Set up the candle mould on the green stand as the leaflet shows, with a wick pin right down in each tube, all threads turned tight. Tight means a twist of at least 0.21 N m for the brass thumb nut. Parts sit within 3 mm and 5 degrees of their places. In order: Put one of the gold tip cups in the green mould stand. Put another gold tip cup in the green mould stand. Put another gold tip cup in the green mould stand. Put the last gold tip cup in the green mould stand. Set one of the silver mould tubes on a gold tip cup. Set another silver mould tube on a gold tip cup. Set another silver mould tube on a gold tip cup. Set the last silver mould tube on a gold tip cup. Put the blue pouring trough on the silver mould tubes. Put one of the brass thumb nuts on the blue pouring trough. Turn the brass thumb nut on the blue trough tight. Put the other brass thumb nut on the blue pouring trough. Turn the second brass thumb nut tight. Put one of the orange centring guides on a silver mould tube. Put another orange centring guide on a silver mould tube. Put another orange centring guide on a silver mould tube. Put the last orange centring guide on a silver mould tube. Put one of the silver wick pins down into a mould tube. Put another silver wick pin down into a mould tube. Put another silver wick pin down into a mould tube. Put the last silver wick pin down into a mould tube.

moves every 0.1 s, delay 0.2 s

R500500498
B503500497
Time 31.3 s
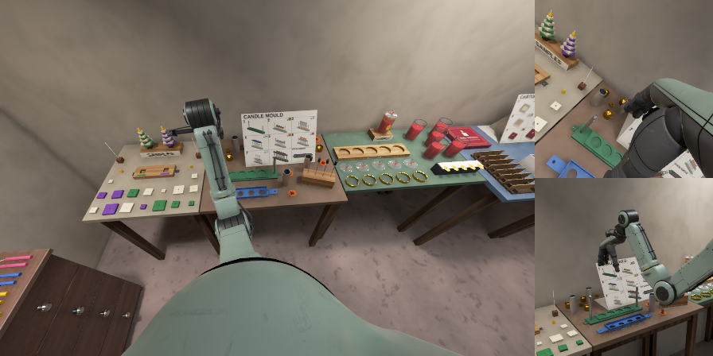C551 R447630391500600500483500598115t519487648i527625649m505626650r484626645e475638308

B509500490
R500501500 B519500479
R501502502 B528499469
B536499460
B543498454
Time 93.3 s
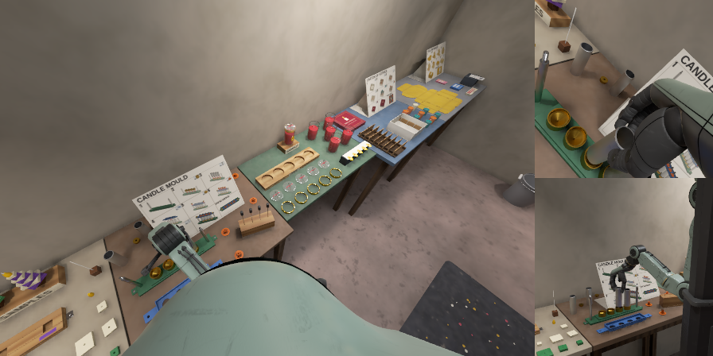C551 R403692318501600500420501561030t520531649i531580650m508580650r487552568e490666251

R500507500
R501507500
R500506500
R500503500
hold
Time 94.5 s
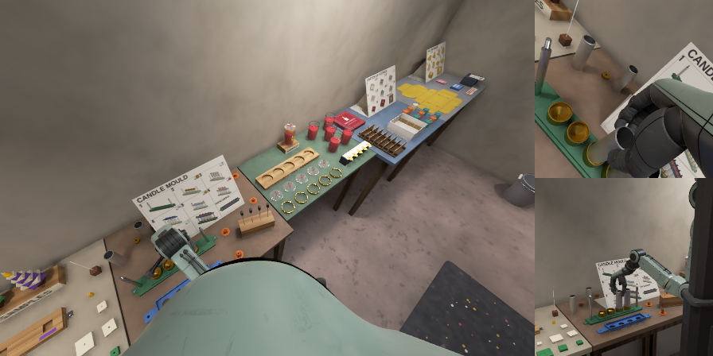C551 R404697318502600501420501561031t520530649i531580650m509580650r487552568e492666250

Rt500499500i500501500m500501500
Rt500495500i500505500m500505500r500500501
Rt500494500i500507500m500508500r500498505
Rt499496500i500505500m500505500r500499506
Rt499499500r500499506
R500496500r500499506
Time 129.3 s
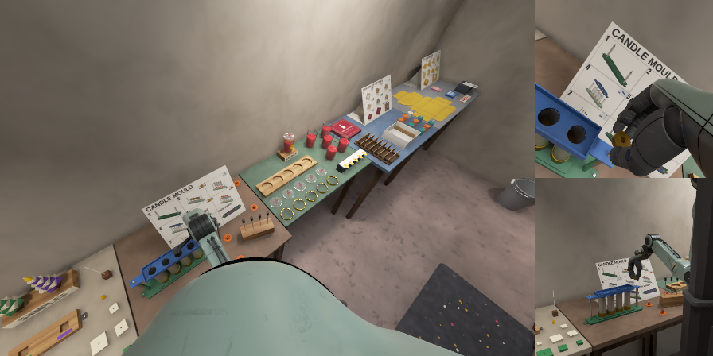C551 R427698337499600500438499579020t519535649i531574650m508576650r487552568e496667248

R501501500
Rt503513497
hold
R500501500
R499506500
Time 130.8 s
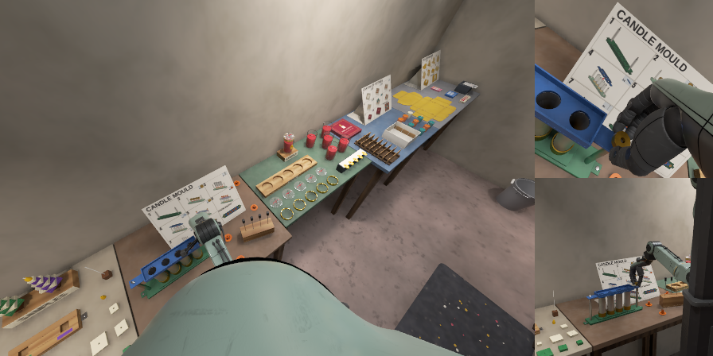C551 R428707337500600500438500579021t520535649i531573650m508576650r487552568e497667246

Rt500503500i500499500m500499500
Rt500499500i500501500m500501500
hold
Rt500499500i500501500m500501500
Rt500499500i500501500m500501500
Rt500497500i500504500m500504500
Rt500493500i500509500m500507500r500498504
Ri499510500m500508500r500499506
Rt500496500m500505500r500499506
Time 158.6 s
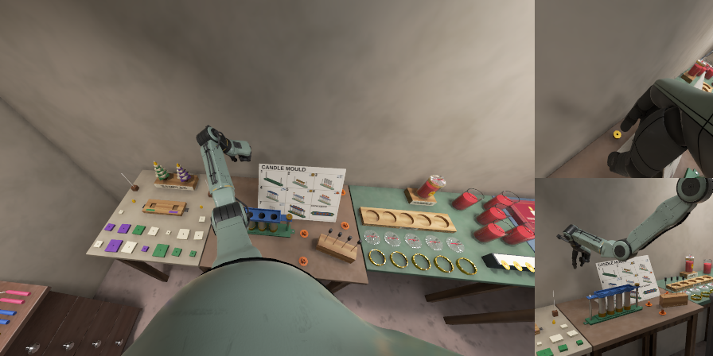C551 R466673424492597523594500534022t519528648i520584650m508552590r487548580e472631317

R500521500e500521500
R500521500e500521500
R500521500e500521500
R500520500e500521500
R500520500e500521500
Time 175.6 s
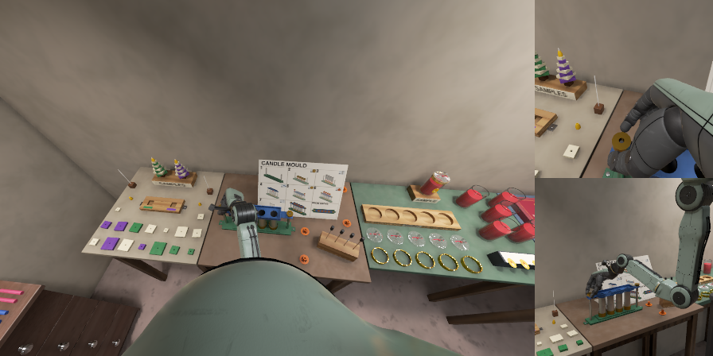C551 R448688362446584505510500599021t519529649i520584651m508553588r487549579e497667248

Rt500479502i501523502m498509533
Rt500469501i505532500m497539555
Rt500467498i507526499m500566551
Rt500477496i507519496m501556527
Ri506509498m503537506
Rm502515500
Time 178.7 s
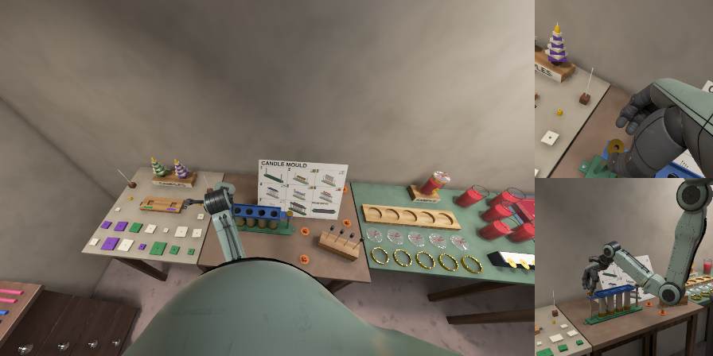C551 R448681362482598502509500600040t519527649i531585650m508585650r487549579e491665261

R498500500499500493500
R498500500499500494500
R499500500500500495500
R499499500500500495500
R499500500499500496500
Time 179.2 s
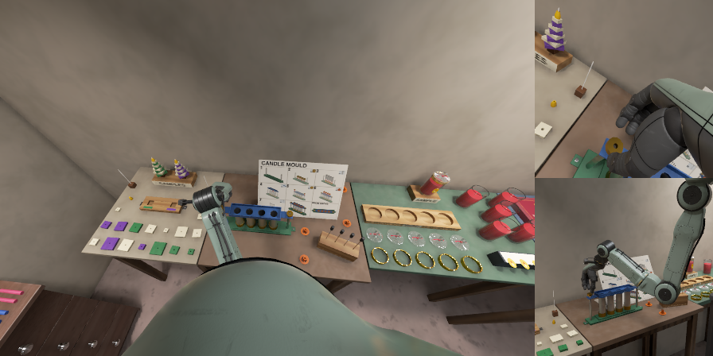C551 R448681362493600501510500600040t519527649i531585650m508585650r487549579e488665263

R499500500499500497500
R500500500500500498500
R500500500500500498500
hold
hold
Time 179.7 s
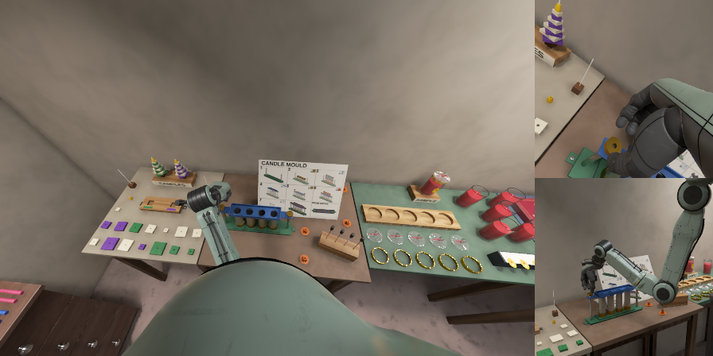C551 R448681362500600500510500600040t519527649i531585650m508585650r487549579e487664265

hold
R500506500
R500512501
R500514501
R499512502
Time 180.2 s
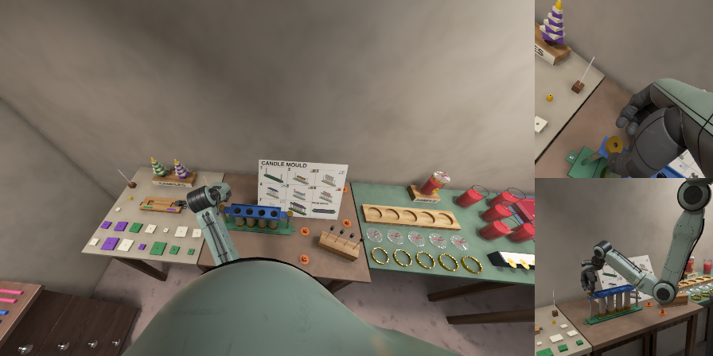C551 R447684362500600500510500600040t519527649i531585650m508585650r487549579e487664265

R495507508
R491502515
R491500518
R494499518
R501500516t500506499
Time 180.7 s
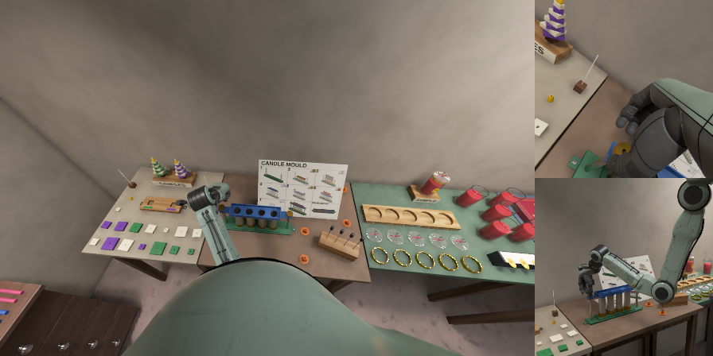C551 R445687367500600499510501600044t519522649i531585650m508585650r487549579e486664267

R507500515t499507499
R513499511t497508499
R516499506t495506499
R518500499t493503499
R516500493t493499500
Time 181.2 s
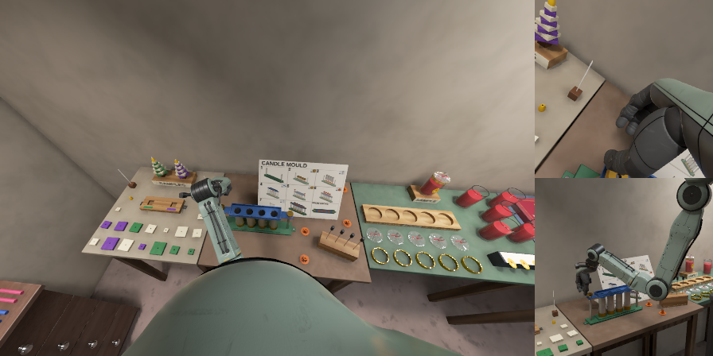C551 R448687374500600500510500599035t524531648i531585650m508585650r487549579e485662272

R512501488t494496500
R507501485t495493501
R500501484t497490501
R494501484t500489502
R489501488t503489502
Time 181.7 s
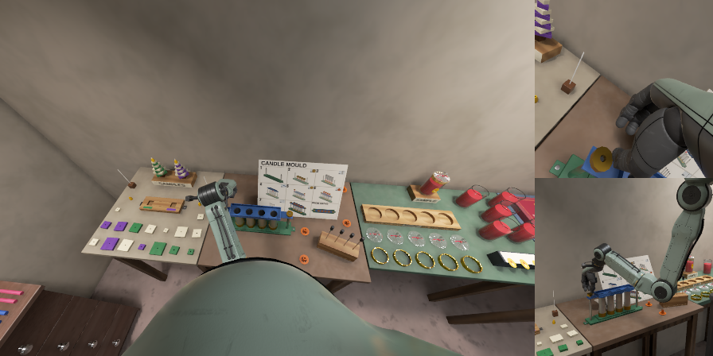C551 R452687369500600500510500600033t514533647i531585650m508585650r487549579e487664267

R484501493t505491502
R483501500t508495501
R485500506t508500500
R490500511t506503500
R495500514t504505500
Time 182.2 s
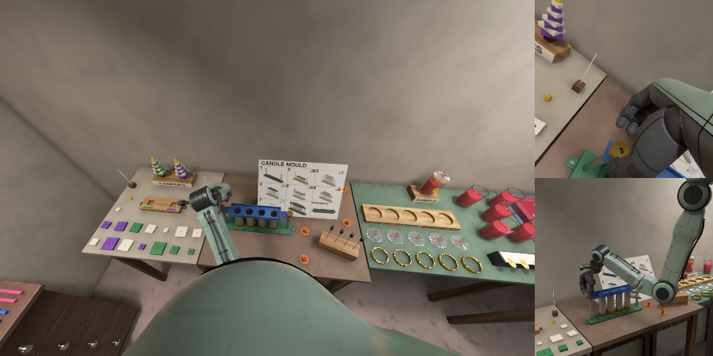C551 R445687367500600500510500600047t519519649i531585650m508585650r487549579e486664267

R501500514t502506500
R506500513t500507499
R512500510t497506499
R515499506t496504499
R517500499t493502500
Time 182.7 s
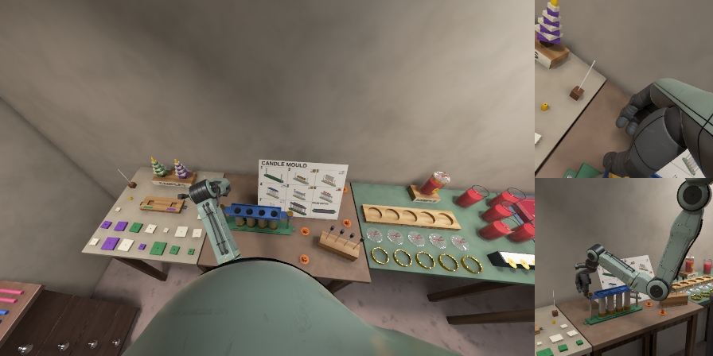C551 R446687373500600499510501600040t526526649i531585650m508585650r487549579e484662272

R516500493t492499500
R512501487t491496500
R507502484t493493501
R500501483t495489502
R493501484t499488502
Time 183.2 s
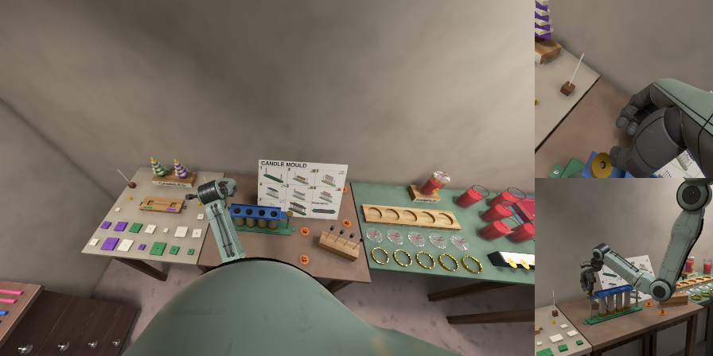C551 R452687370500600500510500599032t517535647i531585650m508585650r487549579e487664268

R488501487t502489502
R485501492t505492501
R484501500t507497501
R485501506t507501500
R489500511t505503500
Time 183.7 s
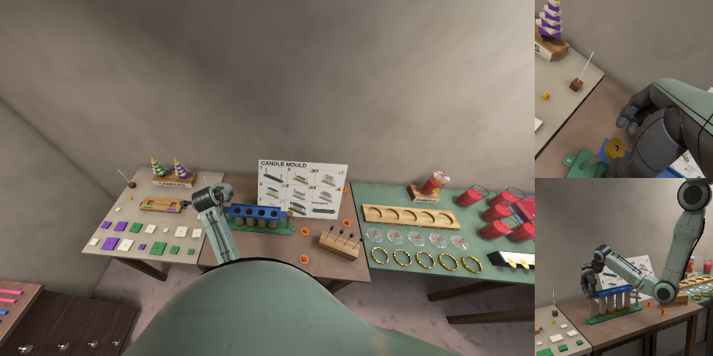C551 R447688366500600500510500600047t516520649i531585650m508585650r487549579e486664266

R495500514t504506499
R501500514t502507499
R507500513t499508499
R512500510t498506499
R515499506t496506499
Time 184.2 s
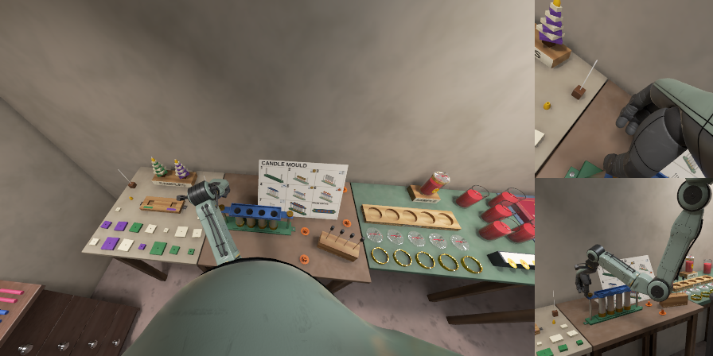C551 R445688372500600499510501600043t524524649i531585650m508585650r487549579e484662271

R517500500t493503500
R516500493t491500500
R512501487t492496501
R507502484t493493501
R500501483t496490502
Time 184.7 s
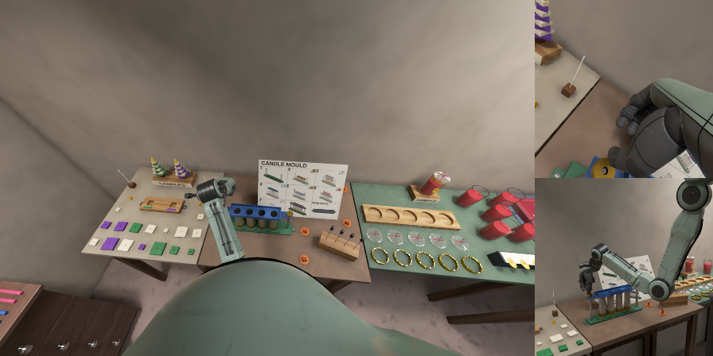C551 R452687372500600500510500599031t519535647i531585650m508585650r487549579e487663269

R494501484t499489502
R488501488t502489502
R485501492t505492501
R489501496t507496500
Rt508501500
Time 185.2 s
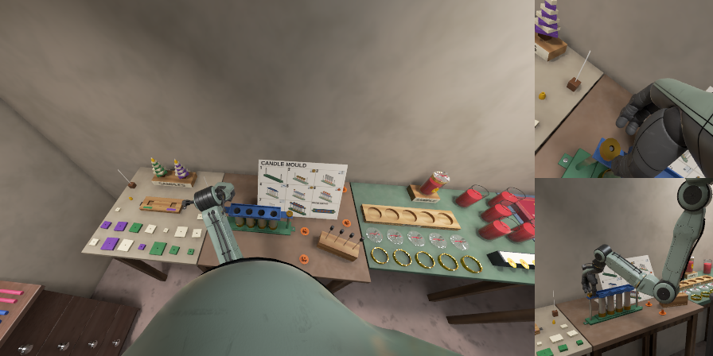C551 R449688366500600500510500600045t513522649i531585650m508585650r487549579e487664265

Rt506503500
Rt504504500
Rt502504500
Rt501505499
R497500502t501506499
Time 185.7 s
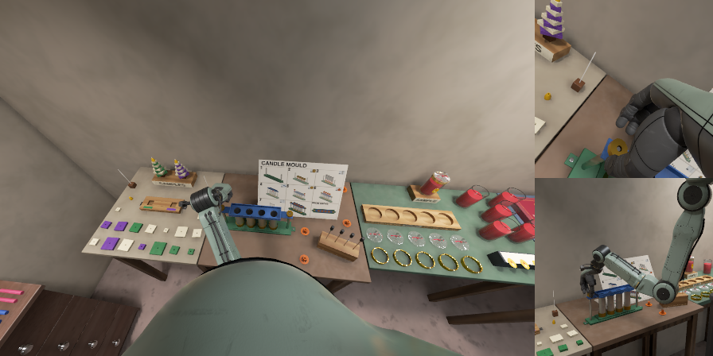C551 R448688365500600500510500600045t521522649i531585650m508585650r487549579e487664265

R492500505t500506499
R490499509t500507499
R492499513t500508499
R497500516t500509499
R503500516t499509499
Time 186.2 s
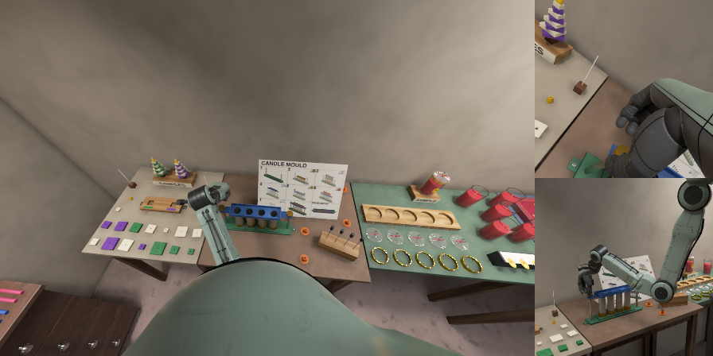C551 R444688368500600500510500600044t522522649i531585650m508585650r487549579e485663269

R510500513t497508499
R515500509t496505499
R516500503t494502500
R516500496t494498500
R513501490t495496501
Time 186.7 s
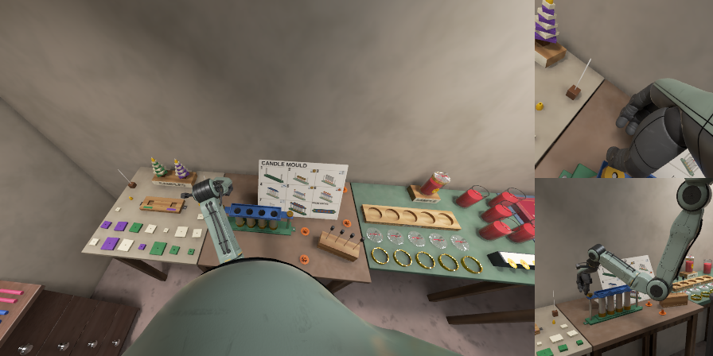C551 R449688374500600500510500599033t521534648i531585650m508585650r487549579e485662271

R508501487t497494501
R503501485t497491501
R497501484t500490501
R491501486t502489502
R485500491t504491502
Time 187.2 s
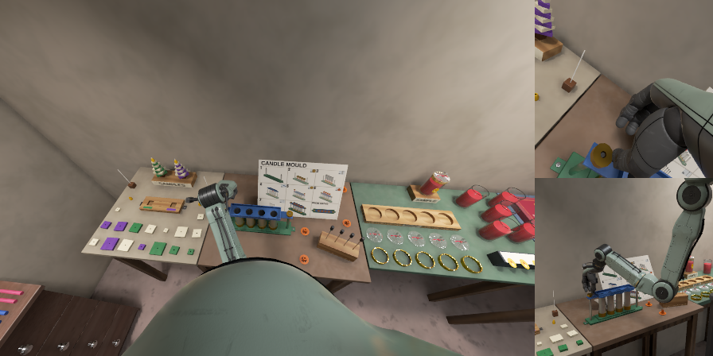C551 R453688368500600500510500600033t515533647i531585650m508585650r487549579e488664267

R483501497t506494501
R484501503t507498500
R487500509t505502500
R492499513t503503500
R498500514t501505500
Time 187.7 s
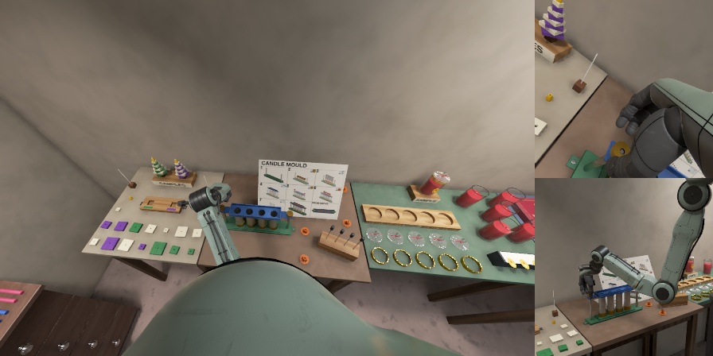C551 R445688367500600500510500600046t520520649i531585650m508585650r487549579e486664267

R503500515t500506499
R509500513t498508499
R514500509t496509499
R517500503t494507499
R519500497t492504500
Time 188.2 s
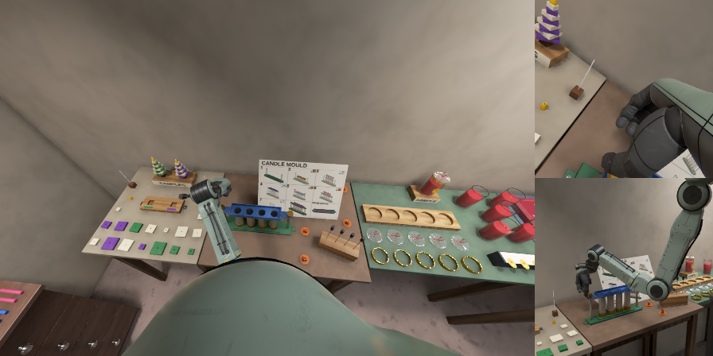C551 R446688373500600499510501599042t527524649i531585650m508585650r487549579e485662272

R515501490t490499500
R510501485t491495500
R503501483t493492501
R496501484t497490501
R491502486t501490502
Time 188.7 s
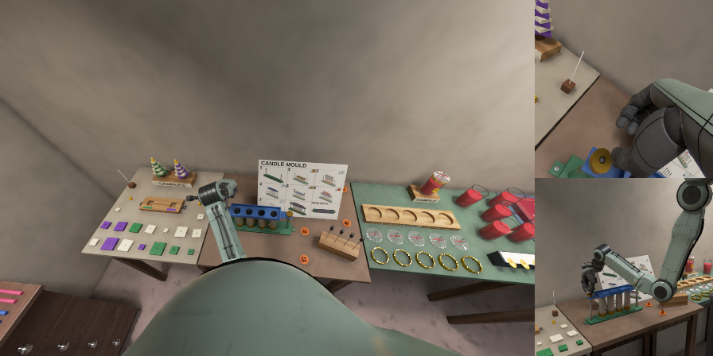C551 R453688369500600500510500600032t515534647i531585650m508585650r487549579e488664267

R487501490t503490501
R484501496t505493501
R484501503t507497501
R487501509t507501501
R492500513t506504500
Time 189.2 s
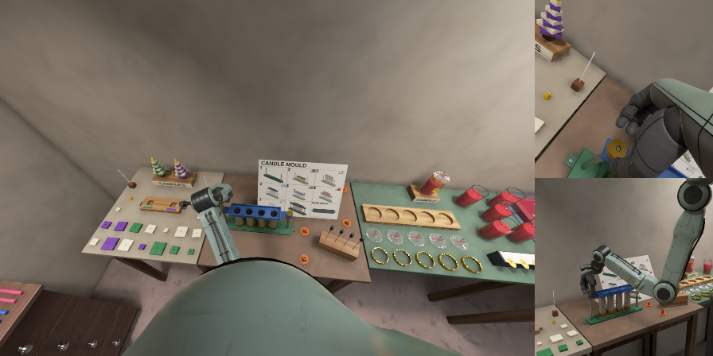C551 R446688366500600500510500600047t515520649i531585650m508585650r487549579e486664266

R498500514t504506500
R504499514t501508499
R509499512t499508499
R514500509t496507499
R517500503
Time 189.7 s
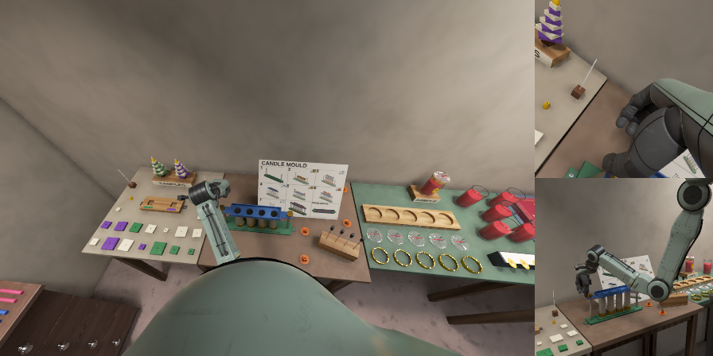C551 R446688373500600499510501599042t526524649i531585650m508585650r487549579e484662271

R518501496t492502500
R517501490t491498500
R516501484t492494500
R509501481t494492501
R498501480t498494501
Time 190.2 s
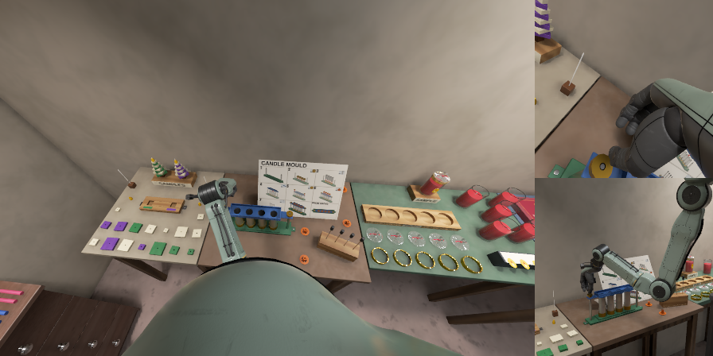C551 R453688370500600500510500599034t518532648i531585650m508585650r487549579e488664267

R489500483t502497501
R482501489t503499500
R484500495t503500500
R492500498
hold
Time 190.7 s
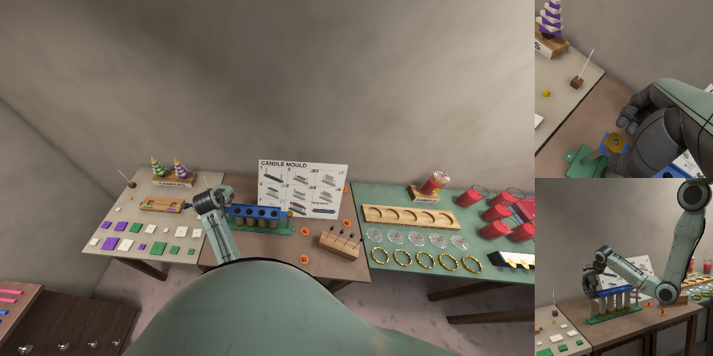C551 R448688363500600500510500600040t519526649i531585650m508585650r487549579e488665263

hold
R500501498t500502500m500498500
R499502497500499500500t500504500i500496500m500496500
R499502498500498500500t501510499m500495499r500500499
R499500499500495500500t500501500i500501500m500499500r500500501
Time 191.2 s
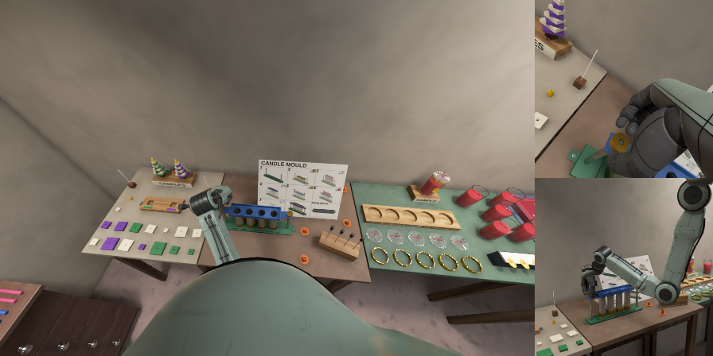C551 R448689362500600500509500600037t519528649i531585650m508584650r487549579e488665262

R500500499500486500500t500500501i500499500m501500500
R501500500500477500500t500498500m500501500r500500501
R501500500500470500500
R500500500500467501500
R500500500500467501500
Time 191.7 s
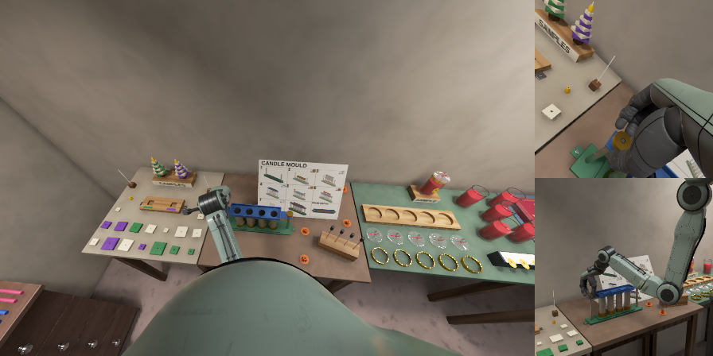C551 R447689362501600500476500597032t520531649i531582650m508582649r487548580e491665261

R500500501500466500500
R501500501500465500500
R501500500499464501500
R500500500499462501500
R500500500499460500500
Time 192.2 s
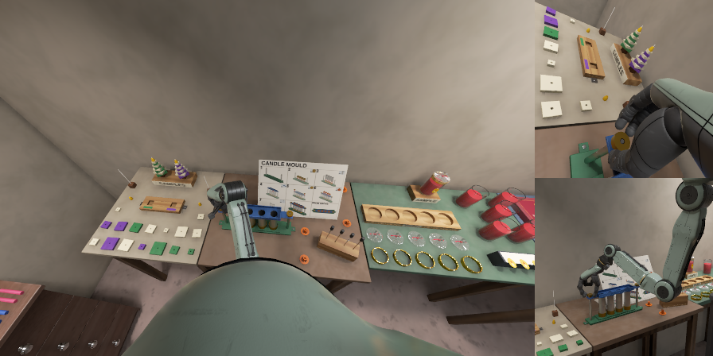C551 R447689362500600500421500562032t520531648i531581650m508582649r487548580e492664269

R500500501499459500500
R500499501499460500500t500502500i500499500m500498500
R500499500499466500500t500506500i500495500m500495500
R500499500499474500500t500499500i500492500m500491500
R500500500499485500500t500502500i500501500m500501500
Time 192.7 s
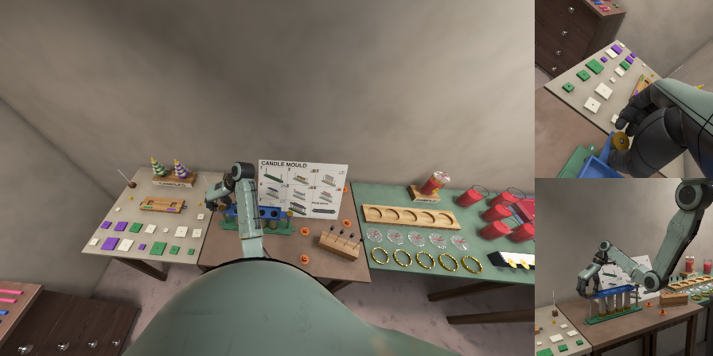C551 R447689362500600501400500498031t520531648i531581650m508581649r487548580e491658285

R500500499499494500500t501512497i499498499m500498498r500500498
R500500499t502527491i498492496m500493495r500500496
Rt504539485i498482494m499482493
R499499500500502500500t505538484i498482494r500500496
R498499500500508500500r500500497
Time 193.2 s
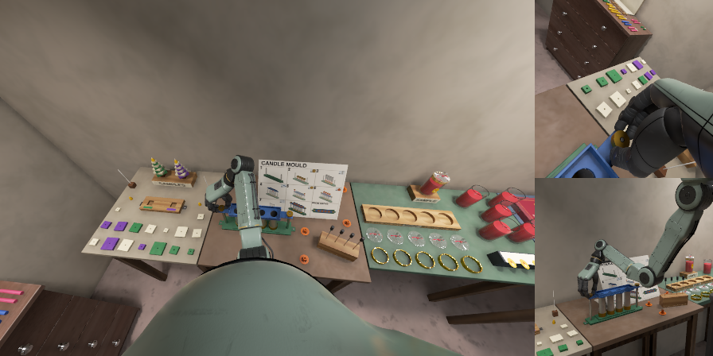C551 R448689362500600500402500479020t519537647i530576649m508574647r487549577e490655292

R498499499500518500500r500500497
R498499499500527500500r500500497
R498499500500537499500r500501497
R498499500500542499500
R498499499501542500500t504537484r500501497
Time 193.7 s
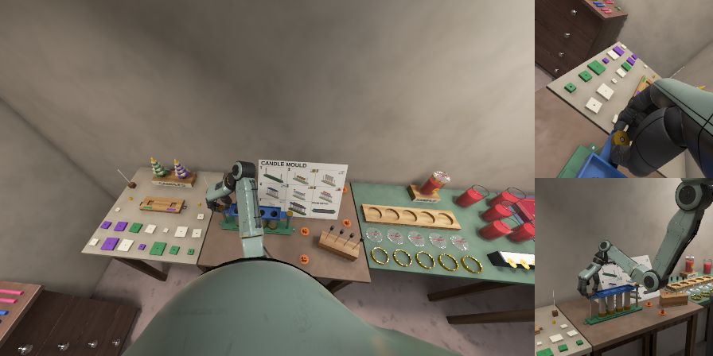C551 R448689362500600499402501518018t520537648i531575649m507573648r487549572e491660282

R498499500501540500500
R498499500501537500500
R498499500501535500500r500501498
R498499501501535500500
R498499501501535500500
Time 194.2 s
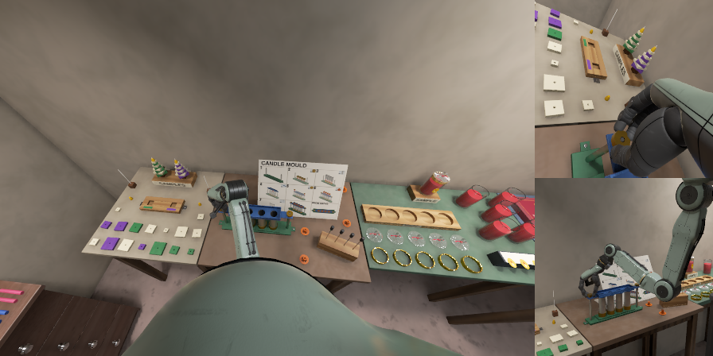C551 R448689362500600499439501579018t519537648i531575649m507574648r487550569e492665265

R498499501501535500500
R499499501501534500500
R499499501501533500500
R499499501500531500500t510536484m500484493r500501500
R500499501500527499500
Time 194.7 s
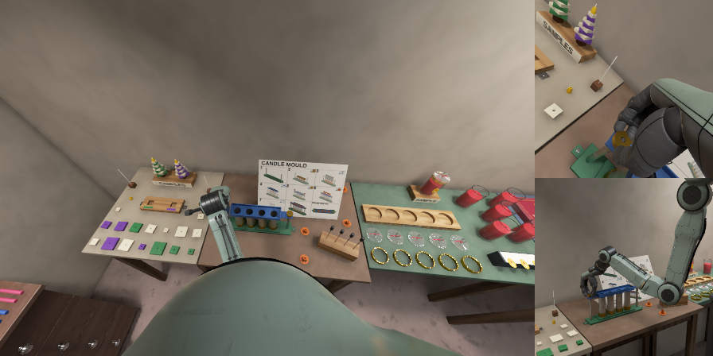C551 R448689362500600500498500600018t514538647i531574649m507575648r487551567e490665261

R500499501500523499500t514536485
R500499501500519500500
R500499501500515500500
R500499501500512500500t516536485m498483492
R500498501500509500500
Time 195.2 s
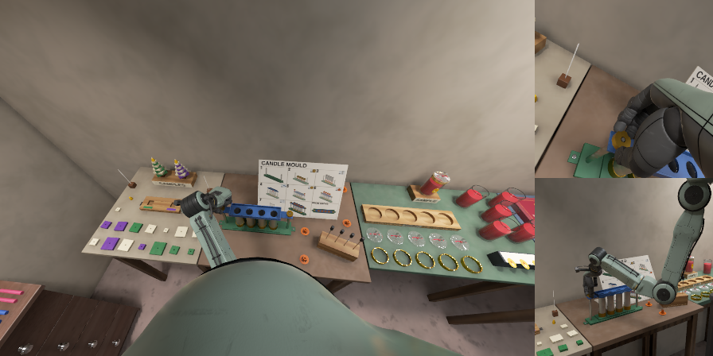C551 R448689362500600500534500594018t512538647i531574648m509576649r487552567e485664264

Rt518537485
hold
hold
R500499501500514500500t519537484m500483492
R499499501500524500500
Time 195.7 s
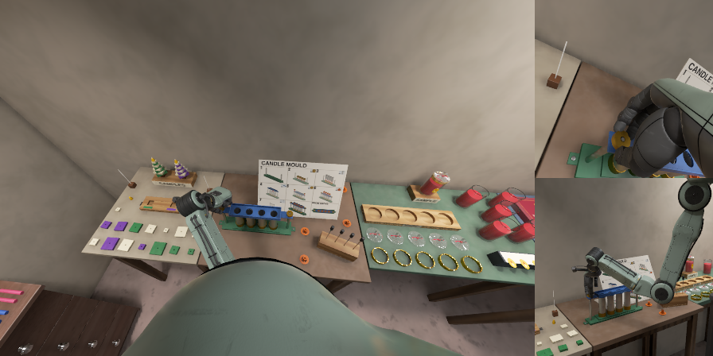C551 R448689362500600500542500591017t513538647i531574649m507575648r487552567e483664266

R497498502500518500500t518536484i496482493m500487494
hold
Rt520536484i496481493
hold
R498498502500503500500t521536483
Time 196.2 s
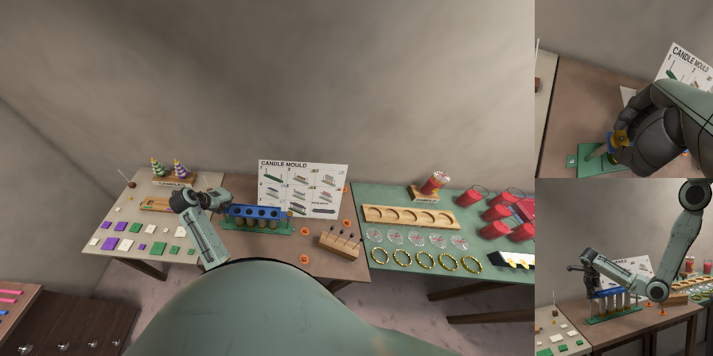C551 R448689361500600500561500579016t513539647i531575649m507572647r487552567e480662270

R498499503500514500500
R498499503501523500500t522536483i496480492m500488494
R498498503501518500500
R498498503500508500500
Rt524536483
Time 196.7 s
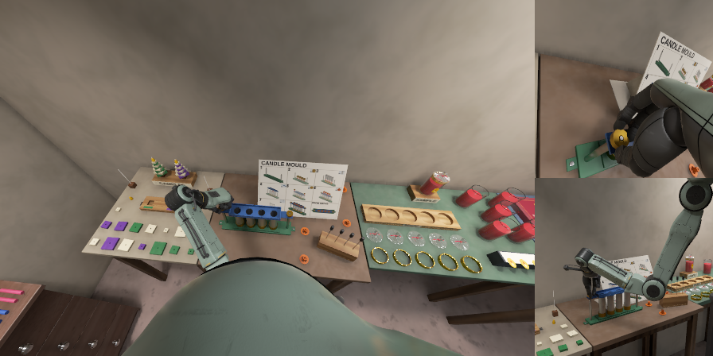C551 R448689362500600500577500564015t513539647i532575649m507572647r487552567e476660274

hold
Rt516527490i496485494m500491496
Rt507509498i498495499m500497499
Rt500499500i499500500m500501500
Ri500501500
Rt502500500
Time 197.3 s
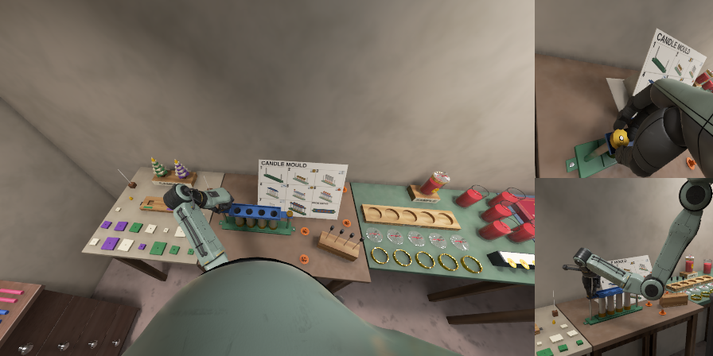C551 R448689362500600500577500563017t511538647i532576649m507573648r487552567e476660274

Rt502500500i500501500m500500499
Rt502499500i500503500m500502500
Rt505494500i500506500m500506500r500499503
Rt507494501i499506501m501508502r500499506
Rt507495501i499503501m501509502r500499506
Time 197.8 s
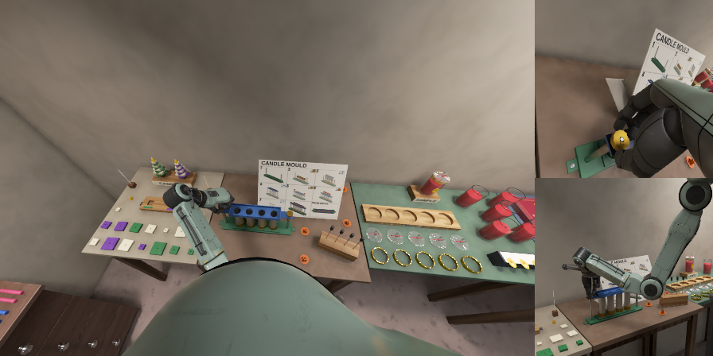C551 R448689362500600500578500562024t512535647i532579649m507576648r487552567e475660275

Rt504499501i499500501m501504502r500499507
R500500500500498500500i499498500m500499501r500499506
R500500500500495500500r500498505
R501501499500486500500m500498500
R501500500500476500500
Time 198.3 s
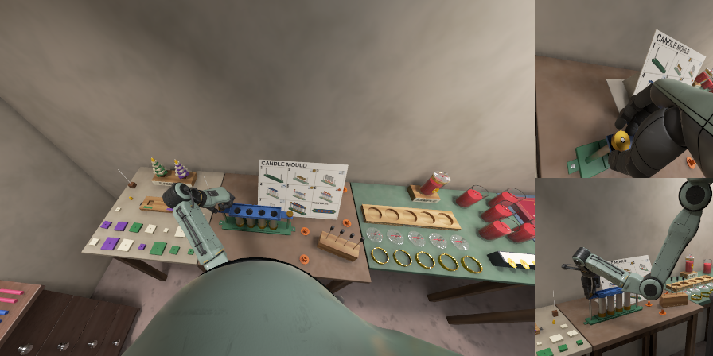C551 R447689362500600500577500564034t519530648i531582650m508583650r487549578e476660274

R500499500500468500500r500500501
R500500500500463501500
R501500500500463501500
R501500500501464501500
R500500500501465501500
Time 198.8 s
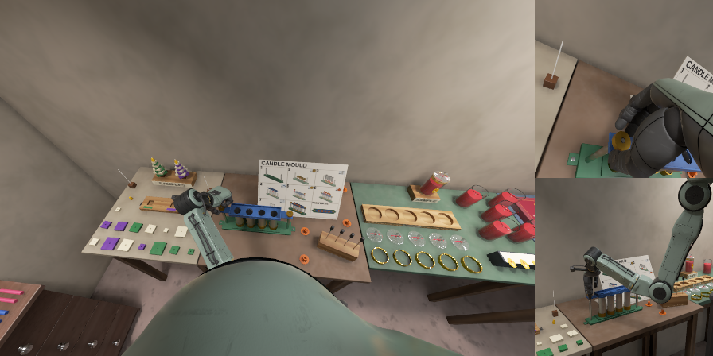C551 R447689362500600499539501592033t519530648i530582650m508582650r487548580e484663267

R500500499501465501500
R500499500500467501500t500503500i500496500m500496500
R501500500500471500500t500506500i500495500m500495500
R500500501500478501500t500509500i500495500m500495500
R500500501500487501500t500499500i500495500m500494500
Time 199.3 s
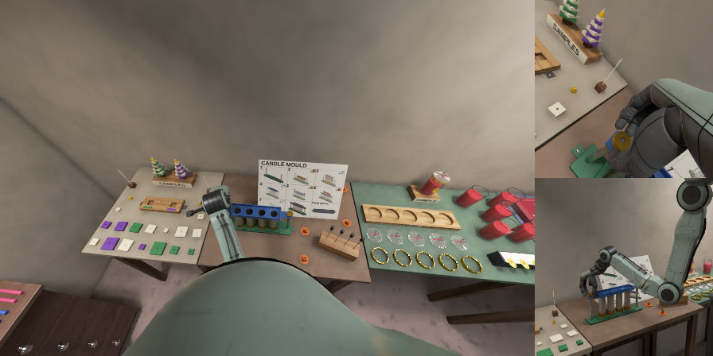C551 R447689362500600500474501596031t519531648i530581650m508581650r487548580e491665262

R500500501500495500500i500495500m500495500
R500500500500499500500t500509498i500497499m500497498r500500499
R500501500500508501500t502526492i499491496m500491495r500500497
R500501499500522500500t505540485i498484494m499485492r500500496
R500499500500531500500t506542482i497483493m499483492
